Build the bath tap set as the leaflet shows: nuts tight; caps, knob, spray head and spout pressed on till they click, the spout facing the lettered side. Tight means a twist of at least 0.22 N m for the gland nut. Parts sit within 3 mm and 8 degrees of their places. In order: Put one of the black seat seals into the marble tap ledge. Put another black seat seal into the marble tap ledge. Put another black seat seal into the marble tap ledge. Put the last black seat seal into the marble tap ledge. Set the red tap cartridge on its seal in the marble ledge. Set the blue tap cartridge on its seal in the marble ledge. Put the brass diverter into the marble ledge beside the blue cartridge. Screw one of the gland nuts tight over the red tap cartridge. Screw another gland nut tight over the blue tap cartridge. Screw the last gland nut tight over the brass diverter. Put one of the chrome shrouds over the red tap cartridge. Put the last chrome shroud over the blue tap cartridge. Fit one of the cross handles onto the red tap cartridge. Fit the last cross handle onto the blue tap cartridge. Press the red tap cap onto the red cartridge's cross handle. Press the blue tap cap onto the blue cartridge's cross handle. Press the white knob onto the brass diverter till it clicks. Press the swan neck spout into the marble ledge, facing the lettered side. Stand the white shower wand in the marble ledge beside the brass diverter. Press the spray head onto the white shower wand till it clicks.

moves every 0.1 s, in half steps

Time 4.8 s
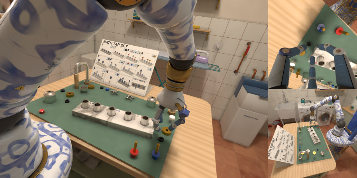C526 R538584358501600499406501534038t500474647i524514647m476514647e492487298

R519542533t500510497i490494496m511494496e536530526
R513540525500498500500t500502499i497499499m503499499e527526521
R506526515t500505498i492495497m508496497
R503508505t500495502i503502502m497502502
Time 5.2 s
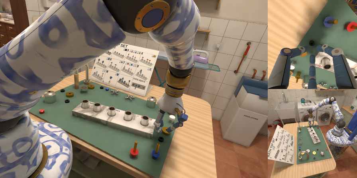C526 R540590363500600499406501533026t500479645i518511645m482511645e498492303

hold
hold
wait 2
Rm499500500
R503498499
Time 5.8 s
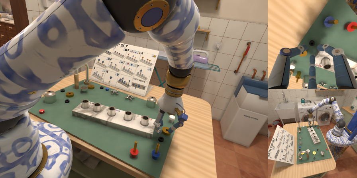C526 R540590363501600499406501533033t500475647i521512646m479512646e498492303

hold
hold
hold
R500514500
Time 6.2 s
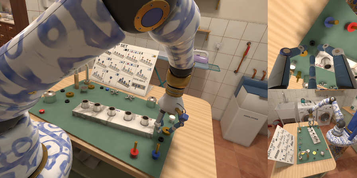C526 R541590362501600500406501533034t500475647i521512646m478512646e498492303

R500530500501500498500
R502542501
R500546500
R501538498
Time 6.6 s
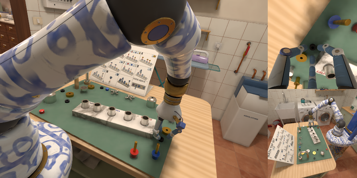C526 R541599363501600500406501533034t500475647i521512646m478512646e501496303

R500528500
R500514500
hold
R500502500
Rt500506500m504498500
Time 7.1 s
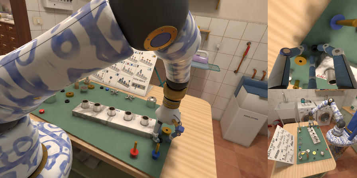C526 R541601362502600500406502533034t500475647i521512646m478512646e503497304

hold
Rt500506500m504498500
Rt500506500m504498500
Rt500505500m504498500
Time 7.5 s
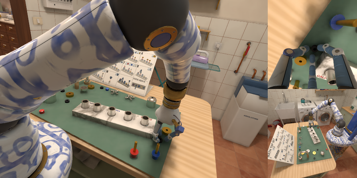C526 R541602362502600500406502533026t500482647i521512646m483510647e503497304

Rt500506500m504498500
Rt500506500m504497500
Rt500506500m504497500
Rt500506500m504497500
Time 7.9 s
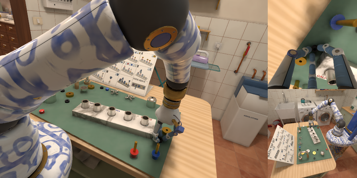C526 R541602362502600500406502533018t500490647i521512646m487507647e503497304

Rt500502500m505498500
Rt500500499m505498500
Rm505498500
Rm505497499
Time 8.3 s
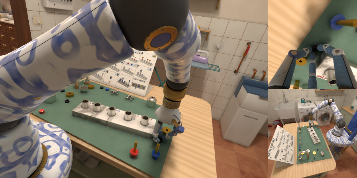C526 R541602362502600500406502533014t500490647i521513646m492505647e503497304

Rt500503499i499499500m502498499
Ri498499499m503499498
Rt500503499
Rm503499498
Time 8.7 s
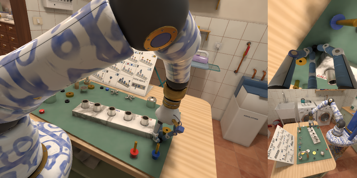C526 R541602362502600500406502533012t500491647i521512646m493504647e503497304

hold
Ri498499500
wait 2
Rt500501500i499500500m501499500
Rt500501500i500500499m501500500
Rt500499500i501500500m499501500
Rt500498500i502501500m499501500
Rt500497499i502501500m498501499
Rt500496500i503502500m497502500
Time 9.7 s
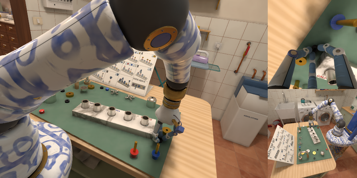C526 R541602362502600500406502533015t500490647i523513646m491505647e503497304

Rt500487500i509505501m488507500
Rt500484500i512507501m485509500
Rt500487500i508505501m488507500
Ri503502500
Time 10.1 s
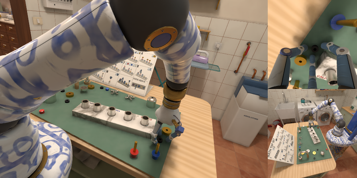C526 R541602362502600500406502533043t500474646i533519647m479512646e503498304

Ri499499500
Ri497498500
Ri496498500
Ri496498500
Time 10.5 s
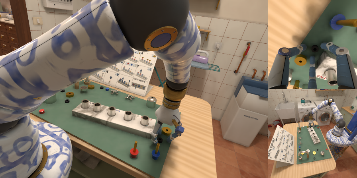C526 R541602362502600500406502533044t500472647i530517647m476514647e503498304

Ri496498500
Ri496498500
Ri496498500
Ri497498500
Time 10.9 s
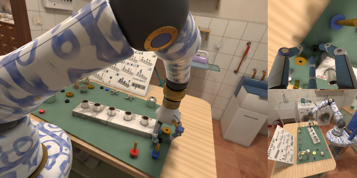C526 R541602362502600500406502533041t500472647i526515647m476514647e503498304

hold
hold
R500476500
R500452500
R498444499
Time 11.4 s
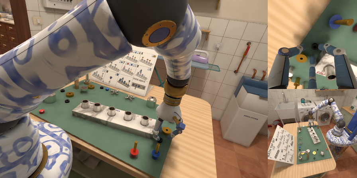C526 R541599363502600500406502533040t500472647i524514646m476514647e501495303

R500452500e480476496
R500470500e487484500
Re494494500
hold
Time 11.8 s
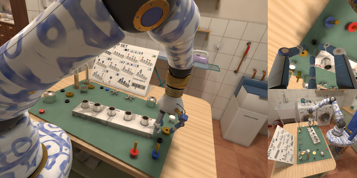C526 R541590362502600500406502533040t500472647i524514646m476514647e498492303

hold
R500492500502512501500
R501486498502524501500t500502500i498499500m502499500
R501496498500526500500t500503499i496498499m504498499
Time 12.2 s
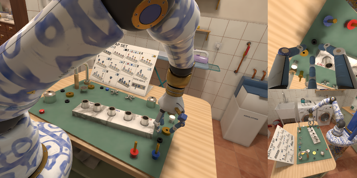C526 R541589362502600501408501538040t500472647i524514646m476514647e497491302

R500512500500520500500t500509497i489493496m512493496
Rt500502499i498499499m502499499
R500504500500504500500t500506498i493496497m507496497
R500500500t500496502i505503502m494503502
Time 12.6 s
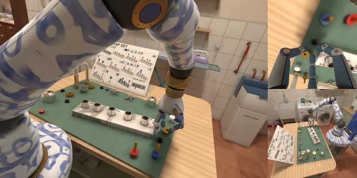C526 R541591362502600500413501549025t500478645i518510644m483510644e498491303

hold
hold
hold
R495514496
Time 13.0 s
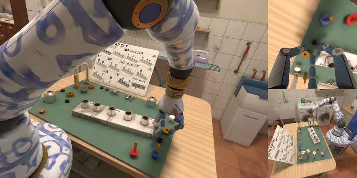C526 R541591362502600500413501549034t500475647i522512646m478512646e498491303

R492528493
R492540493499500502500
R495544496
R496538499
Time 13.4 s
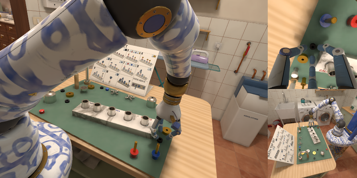C526 R540597361501600500413501549035t500475647i522512646m478513646e500494303

R498528499e508506509
R498514499
hold
R500500500
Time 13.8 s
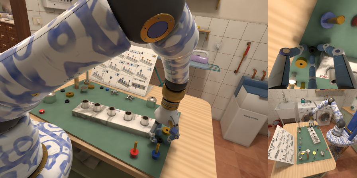C526 R539602361501600500413501549035t500475647i522512646m478513646e501495304

Rt500503500i498499500m502499500
Rt500505500i496498500m504498500
Rt500505500
Rt500505500i496498500m504498500
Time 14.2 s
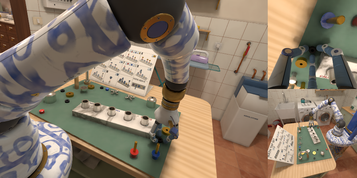C526 R540602361501600500413501549027t500480647i519511646m481511646e501495304

Rt500505500i496498500m504498500
Rt500505500m504498500
Rt500505500i496498500m504498500
Rt500505500i496498500m504498500
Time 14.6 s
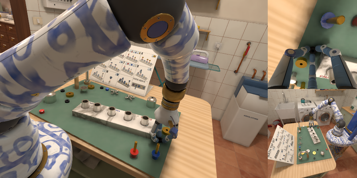C526 R540602361501600500413501549018t500485647i515509647m485509647e501495304

Rt500500499i501500500m502499500
Rt500503498i498498498m503498498
hold
Rt500503499m502499499
hold
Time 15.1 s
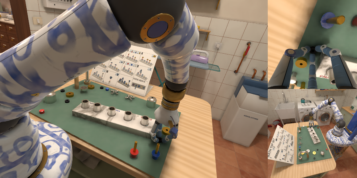C526 R540602361501600500413501549017t500485646i516509646m486509646e501495304

hold
R499476502m502498499
R494452504
R480426521500502500500
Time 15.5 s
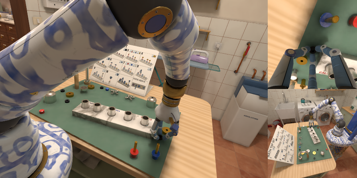C526 R539599361501600500413501549017t500485647i516509646m486509647e499493304

R464414539500504500500
R451414553498504499500
R445424558500504500500e460460531
R452448551499504502500e472472529
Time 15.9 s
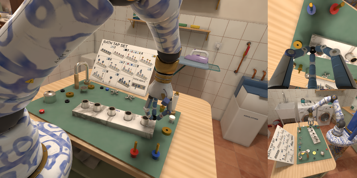C526 R531582370502600500414502551017t500485647i516509646m486509647e491484308

R462474538e486486523
R480492521
R493498508
hold
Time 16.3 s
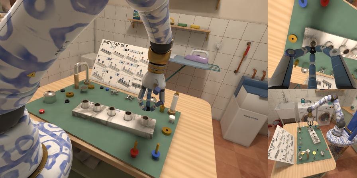C526 R525577376501600500415501552017t500485647i516509646m486509647e489482311

hold
R499520502
R497538501503500499500
R497546501i497499499
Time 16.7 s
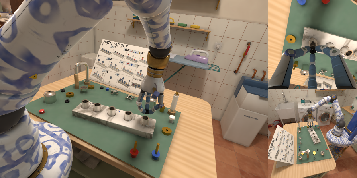C526 R524582377501600501415501552017t500485647i516509646m486509647e491483311

R500540500
R499528502
R500518500
hold
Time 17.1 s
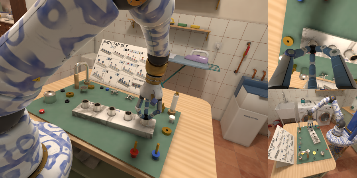C526 R524587377501600501415501552017t500485647i515509646m486508646e493486312

hold
hold
R501498498
R501498496
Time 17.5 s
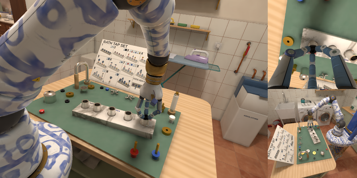C526 R524587377502600501415501552017t500485647i515509646m486508646e493486312

hold
R500502500
R500502500
hold
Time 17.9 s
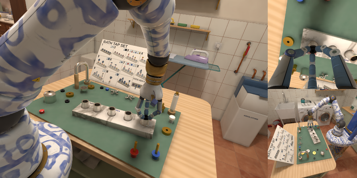C526 R525588377502600501415501552017t500485647i515509646m485509647e493486312

hold
Rt500501500i499499500m502499499
Rt500499500i500499500m501500500
Ri501501500m499500500
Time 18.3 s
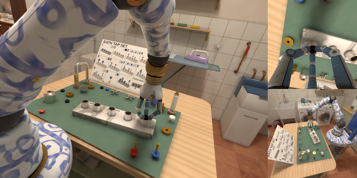C526 R525588376502600501415501552018t500484647i515509646m485509647e493486311

Rt500498500i502501500m498501500
Rt500498500i502502500m498501500
Rt500497500i503502500m497502500
Rt500495500
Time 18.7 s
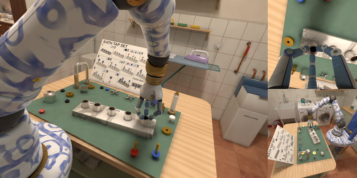C526 R525588376502600501415501552024t500482647i518511646m483510647e493486311

Ri501500500m498501500
hold
hold
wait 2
R498478499
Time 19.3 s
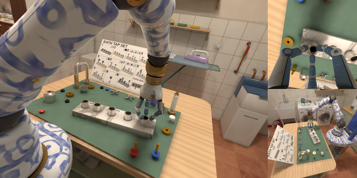C526 R525588376502600501415501552028t500478647i519511646m481511647e493486311

R498456499t500498500i503501501m497501500
R500440500t500497500m497502500e473476498
R499440502498500499500i503501500
R499460502
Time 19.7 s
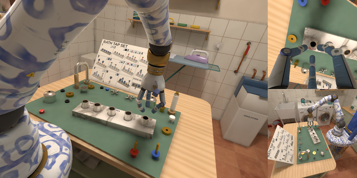C526 R524577376502600500415502552033t500475647i521512647m479512647e488481311

hold
R503498499499500502500
R500500500
hold
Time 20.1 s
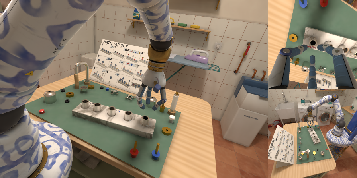C526 R524575376502600500415501552034t500475647i522512646m479513647e488481310

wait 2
R500498500
R498490506503500499500
R496474513508498496500
R491456520510496495500
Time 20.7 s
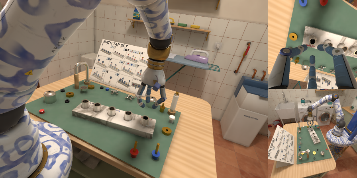C526 R524573378503600502415501552034t500475647i522512646m478513647e486480310

R484438529513494492500e470480484
R476424536516494489500e460474481
R465410541519492487500e448470479
R455402546520488485500
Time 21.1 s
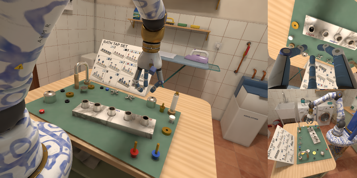C526 R519557385510599514412502548034t500475647i522512646m478513647e478475306

R443400551518484483500
R428404554516480482500
R412416557513478481500e419466503
R398434559508478482500e413470516
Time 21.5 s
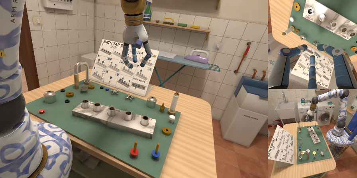C526 R505537396520594527407510537034t500475647i522512646m478513647e462467305

R386456564503476484500e411474528
R378484563498472487500e415480540
R376514563493472489500e422486552
R376542558488472492500e429494561
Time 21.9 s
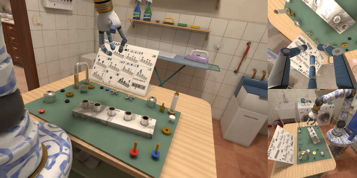C526 R480533409525592530404520519034t500475647i522512646m478513647e444463313

R378566551484474497500
R386586539480474502500
R393598526479476508500e464510572
R400602516477478511500e479514571
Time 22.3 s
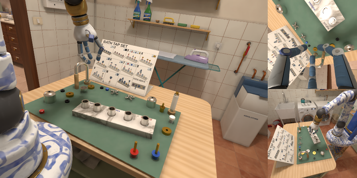C526 R459548417522595522403523501034t500475647i522512646m478513647e433464328

R410602504479482514500e491516566
R417594498480484517500e497516560
R425584490484488518500e503516554
R437568488486490517500e507516544
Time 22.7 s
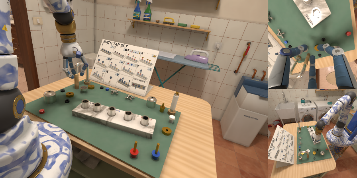C526 R438571417510599508402511485034t500475647i522512646m478513647e431467341

R447554487487492515500e507514536
R459540489489494513500e508512528
R473526491494496511500e507508517
R485514495e506504508
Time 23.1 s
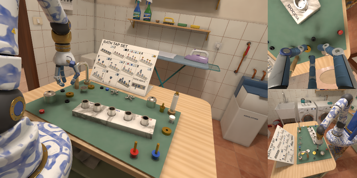C526 R429580414501600501402501480034t500475647i522512646m478513647e432470347

R495504496
hold
hold
hold
hold
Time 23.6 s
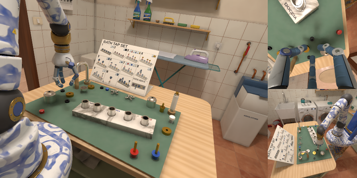C526 R428581414500600501402500480034t500475647i522512646m478513647e433470347

R502522501498500499500
R504544501
R504556501
R503550499
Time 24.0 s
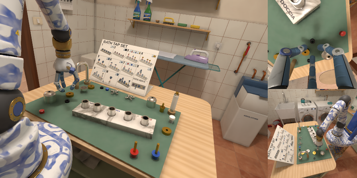C526 R428586414500600499402500480034t500475647i522512646m478513647e433472352

R501530498501498498500
hold
R500500500
hold
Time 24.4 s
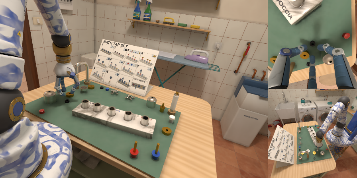C526 R428592414501600500402501479034t500475647i522512646m478513647e433474354

hold
hold
R501524498
R501548498
R500556500502502501500
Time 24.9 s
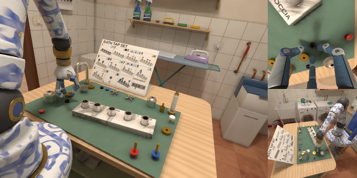C526 R428595413501600499402501479034t500475647i522512646m478513647e432475357

R500546500
R500528500
R500510500500500500500
hold
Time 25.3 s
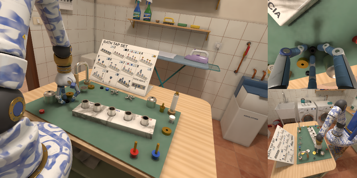C526 R428603414501600500402501480034t500475647i522512646m479513647e432478361

Rt500504500i498499500m502498500
Rt500506500i496498500m504497500
Rt500506500m504497500
Rt500506500i496498500m505497500
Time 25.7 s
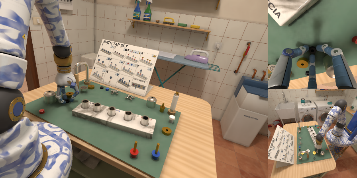C526 R428603414501600500402501480025t500481647i519511646m482510647e432478361

Rt500506500i496498500m505497500
Rt500506500i496498500m505497500
Rt500506500i496498500m505497500
Rt500500499i501500500m503499500
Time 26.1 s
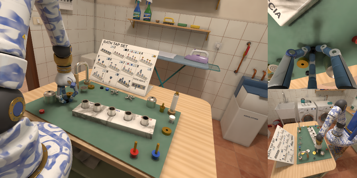C526 R428603414501600500402501480017t500486648i516510647m486508648e432478361

Rt500503498i497498498m503498498
hold
hold
hold
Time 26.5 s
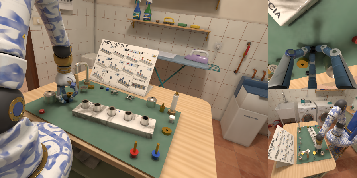C526 R428603413501600500402501480017t500485647i516510646m486508647e432478361

R502480501
R505456497500502500500m503499499
R525436489500510500500
R547428480500516500500
